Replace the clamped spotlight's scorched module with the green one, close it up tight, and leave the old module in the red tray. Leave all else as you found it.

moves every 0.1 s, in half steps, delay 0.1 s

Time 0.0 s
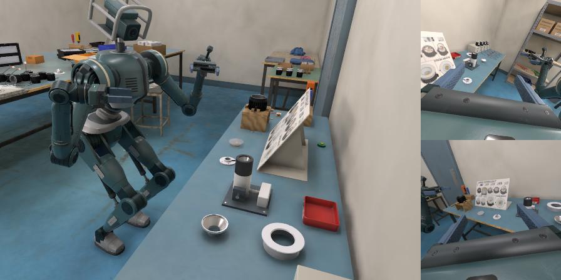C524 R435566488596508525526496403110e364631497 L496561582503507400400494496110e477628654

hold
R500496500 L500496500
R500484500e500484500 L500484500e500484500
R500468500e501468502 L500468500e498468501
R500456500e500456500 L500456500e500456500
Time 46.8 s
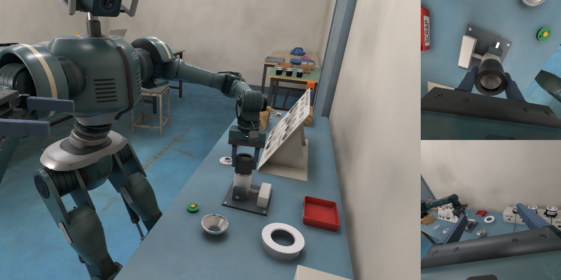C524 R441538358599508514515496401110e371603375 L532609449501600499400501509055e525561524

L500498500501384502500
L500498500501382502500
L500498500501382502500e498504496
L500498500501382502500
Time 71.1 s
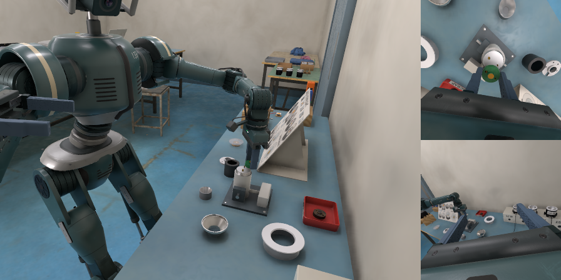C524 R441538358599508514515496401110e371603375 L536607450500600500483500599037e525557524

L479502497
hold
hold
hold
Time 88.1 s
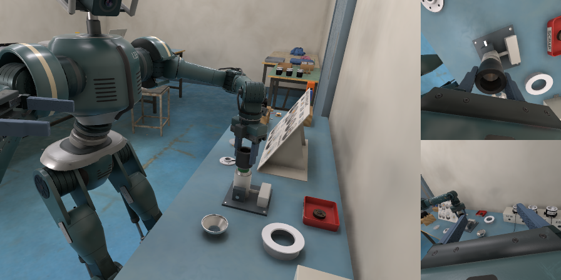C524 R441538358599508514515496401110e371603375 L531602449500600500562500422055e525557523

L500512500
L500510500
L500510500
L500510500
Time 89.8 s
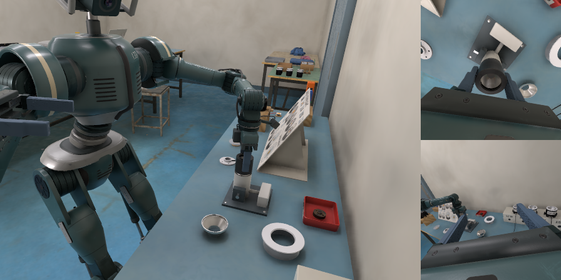C524 R441538358599508514515496401110e371603375 L531608449500600501478501403055e525557524

L500508500498624501500
L500508500498626501500
L500508500498626501500
L500508500498626501500e502488504
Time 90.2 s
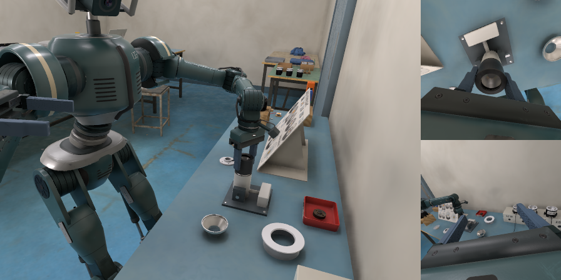C524 R441538358599508514515496401110e371603375 L532608449501600501410501457055e526556524

L499508498498624501500
L500508500499624503500
L500508500499626503500
L500508500499626503500
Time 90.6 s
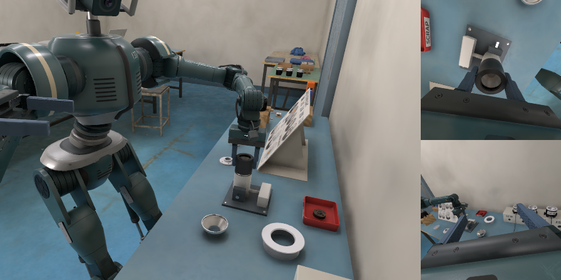C524 R441538358599508514515496401110e371603375 L532608449501600500410501543055e526554524

L500508500499626503500
L500508500499626503500
L500508500501624502500
L500508500500624500500
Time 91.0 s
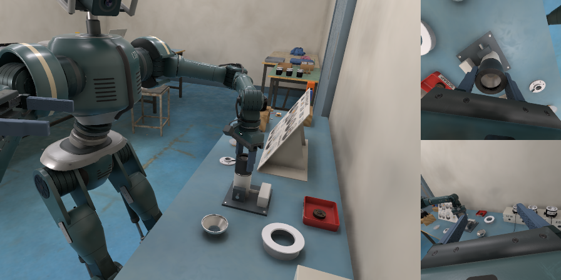C524 R441538358599508514515496401110e371603375 L531608449501600500477500597055e526552524

L500508500500626500500
L500508500500624500500
L500508500500624500500
L500508500500618500500e502488499
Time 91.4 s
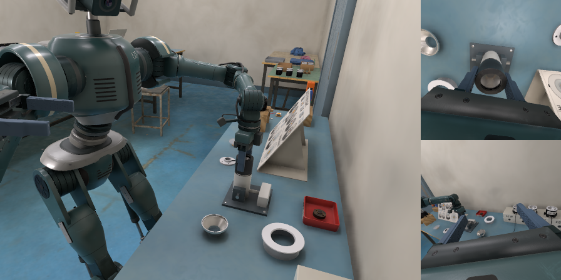C524 R441538358599508514515496401110e371603375 L531608449500600500562500579055e526551524

L500508500500576500500e501494497
L500508500500530500500
hold
hold
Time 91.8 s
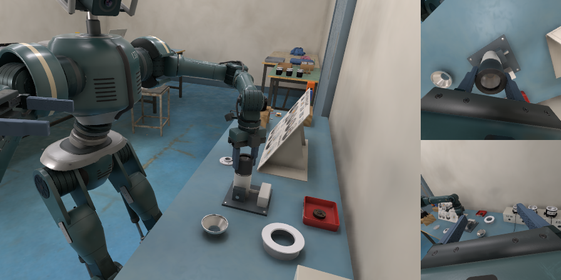C524 R441538358599508514515496401110e371603375 L531608449500600500590500544055e526550524

L500500500
hold
hold
hold
L500500500500500500510
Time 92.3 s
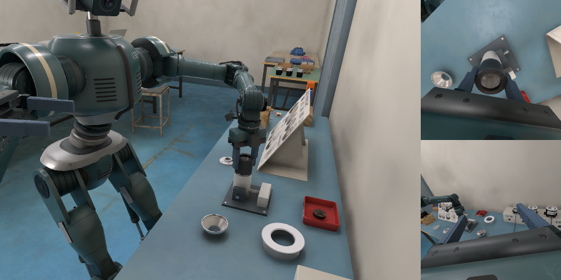C524 R441538358599508514515496401110e371603375 L531608449500600500590500544055e526550524

L500500500500500500508
hold
hold
L500502500500496500500
L500504500500460500500
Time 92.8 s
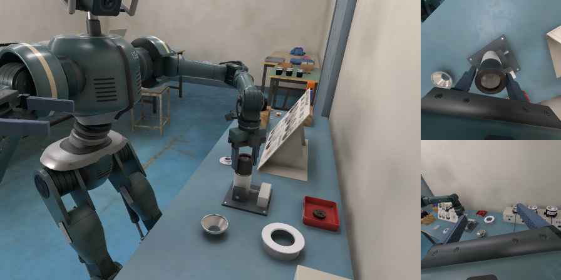C524 R441538358599508514515496401110e371603375 L531608449500600500590500544063e526550524

L500506500500414500500
L502504499501384502500
L502502499501376502500
L500500500500376500500
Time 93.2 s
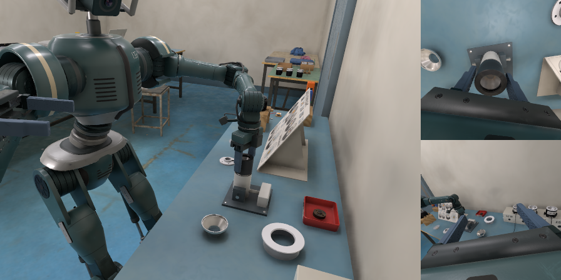C524 R441538358599508514515496401110e371603375 L532609449500600500556500583063e526552524

L498500501502376499500
L501500502502376499500
L500500500500376500500
L500500500500378500500
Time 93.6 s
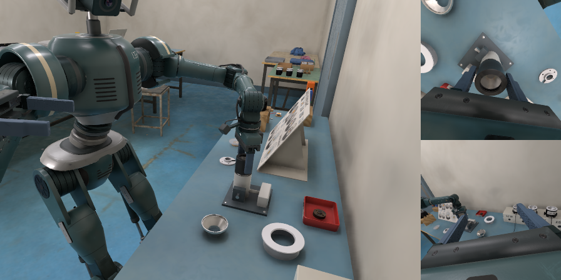C524 R441538358599508514515496401110e371603375 L532609449500600500460500592063e526554524

L500500500500376500500e500500500
L500500500500376500500
L500500500500376500500
L500500500501376502500
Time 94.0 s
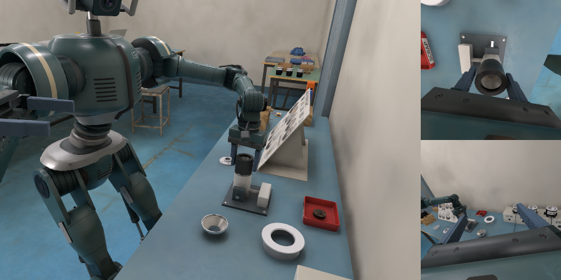C524 R441538358599508514515496401110e371603375 L532609449500600500403500526063e526555524

L500500500500376500500
L500500500502376499500
L500500500502376499500
L500500500500378500500
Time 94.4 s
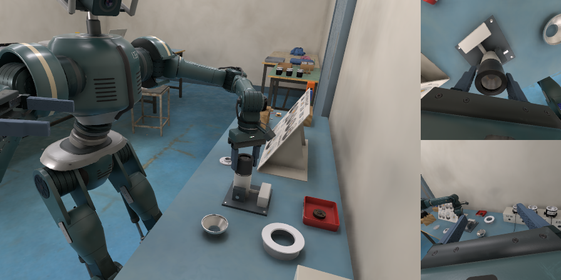C524 R441538358599508514515496401110e371603375 L532609449500600500414500450063e525556524

L500500500500376500500
L500500500500376500500
L500500500500376500500
L498500501501378502500
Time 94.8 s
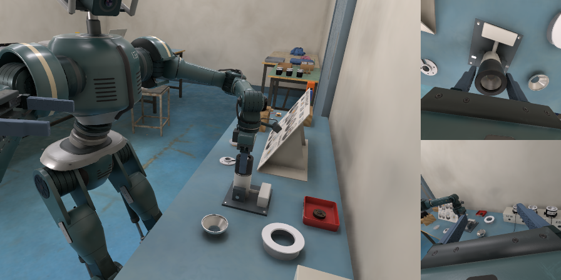C524 R441538358599508514515496401110e371603375 L532609449500600500485500401063e525559524

L500500500501382502460e499504498
L502500499502416499460
L500500500502464499460
L500500500500492500490
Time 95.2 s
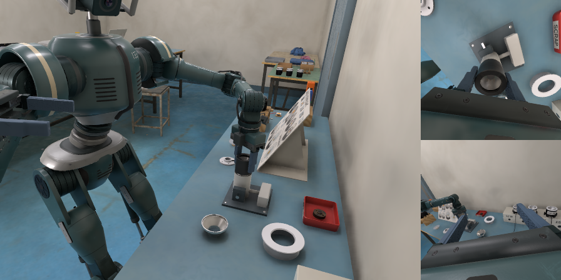C524 R441538358599508514515496401110e371603375 L532609449500600500560500420056e525560524

L500500500500504500490
L500500500500540500490
L500502500500588500500
L500502500500616500500
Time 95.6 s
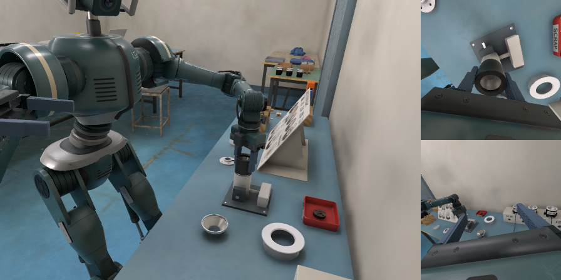C524 R441538358599508514515496401110e371603375 L532609449500600500546500411056e525560524

L500502500500624500500
L500502500498624501500
L500502500498624501500
L500502500498624501500
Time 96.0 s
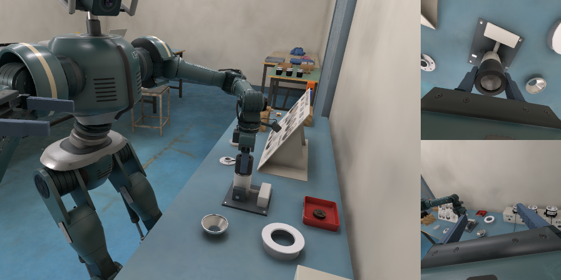C524 R441538358599508514515496401110e371603375 L532609449500600500460501408056e525558524

L500502500498624501500
L500502500498624501500
L500502500498624501500
L501502502498622501500
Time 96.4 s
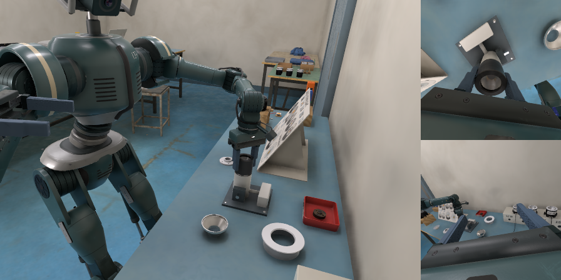C524 R441538358599508514515496401110e371603375 L532609449501600500403501474056e526556524

L501502502498624501500
L501502502499624503500
L501502502499624503500e503484501
L501502502499624503500
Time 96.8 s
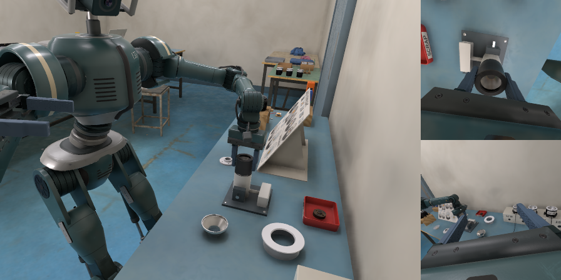C524 R441538358599508514515496401110e371603375 L531609449501600500413501549056e526555524

L501502502499622503500
L503502501499624503500
L503502501501626502500
L503502501500624500500
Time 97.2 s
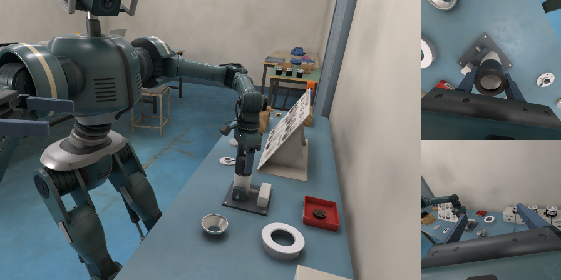C524 R441538358599508514515496401110e371603375 L531609449500600500485500599056e526552524

L503502501500624500500
L503502501500622500500
L502502499500620500500
L502502499500584500500
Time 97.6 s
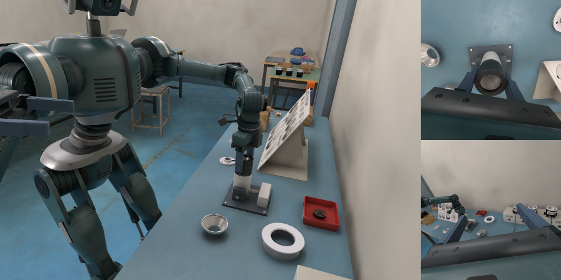C524 R441538358599508514515496401110e371603375 L531609449500600500575500566056e526551524

L502502499500538500500
hold
hold
L502502499500498500510
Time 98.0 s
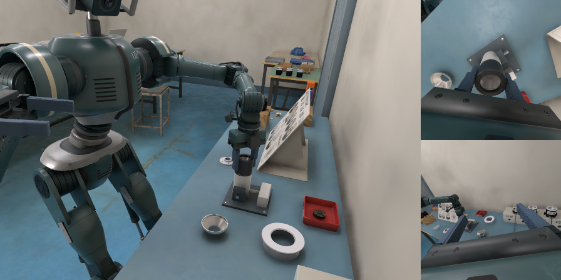C524 R441538358599508514515496401110e371603375 L531609449500600500590500544056e526551524

L502502499500498500508
hold
hold
L500498500500498500500
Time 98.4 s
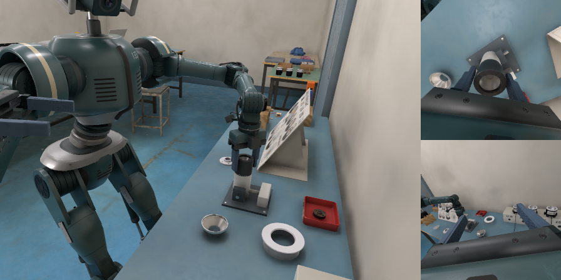C524 R441538358599508514515496401110e371603375 L532609449500600500590500544064e526551524

L500498500500460500500
L500500500500412500500
L500500500500384500500
L500500500500378500500
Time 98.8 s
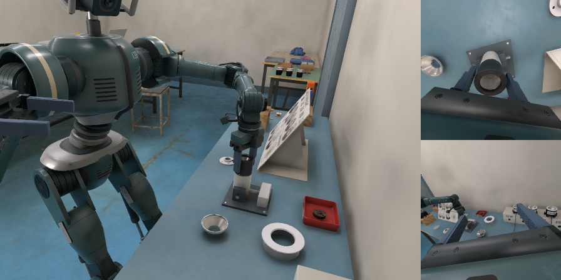C524 R441538358599508514515496401110e371603375 L532609449500600500556500583064e526552524

L500500500501376502500e500500500
L500500500501376502500
L500500500500378500500
L500502500500376500500
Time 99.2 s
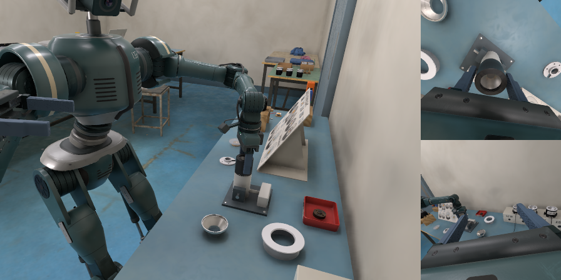C524 R441538358599508514515496401110e371603375 L532609449500600500470500596064e526553524

L500500500500376500500
L500500500502376499500
L499500498502376499500
L500500500500374500500
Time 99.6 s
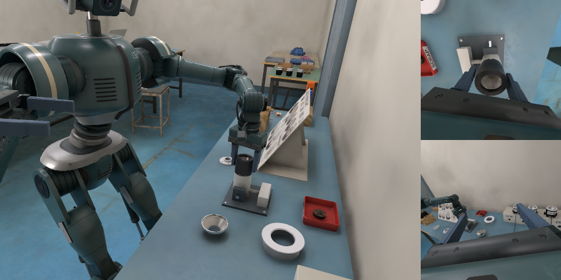C524 R441538358599508514515496401110e371603375 L532609449500600500412500547064e526554524

L500500500500374500500
L500500500500376500500
L500500500500378500500
L500500500500378500500e500500500
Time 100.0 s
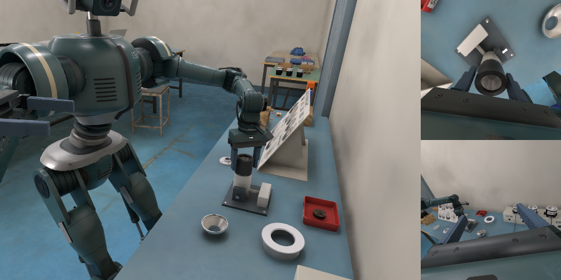C524 R441538358599508514515496401110e371603375 L532609449500600500413500450064e525557524

L498500501501376502500
L500500500501376502500
L500500500502376499500
L500500500502376499500
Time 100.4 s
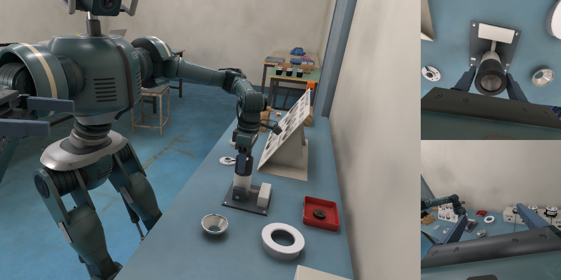C524 R441538358599508514515496401110e371603375 L532609449500600500474500403064e525557524

L500498500500378500500
L500500500500380500460
L500500500500416500460
L500500500500464500460
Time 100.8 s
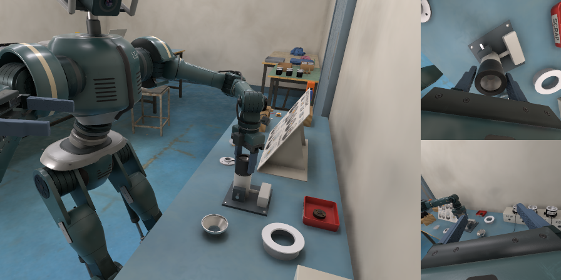C524 R441538358599508514515496401110e371603375 L532609449500600500560500420056e525560524

L500500500500492500490
L500500500500504500490
L500500500500542500490
L500500500500588500500
